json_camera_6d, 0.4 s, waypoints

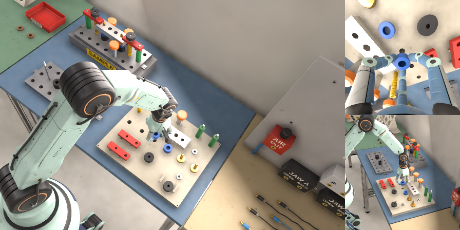R -69 77 1217, -16 49 86, -98 -16 -9, 28, tips 0 -22 146, 20 11 146, -18 11 146. Base. Camera 1149, 16 -49 -86
{"arm": {"position": [-0.069, 0.077, 1.217], "rotation": [-0.091, 0.860, -0.502, -0.984, -0.157, -0.090], "gripper": 0.028, "thumb": [0.000, -0.022, 0.146], "index": [0.020, 0.011, 0.146], "middle": [-0.018, 0.011, 0.146]}, "base": [0.000, 0.000, 0.000]}

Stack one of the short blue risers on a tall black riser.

{"arm": {"position": [-0.119, 0.018, 1.174], "rotation": [-0.102, 0.856, -0.506, -0.982, -0.167, -0.085], "gripper": 0.013, "thumb": [0.000, -0.006, 0.138], "index": [-0.004, -0.001, 0.132], "middle": [0.005, -0.003, 0.132]}, "base": [0.000, 0.000, 0.000]}
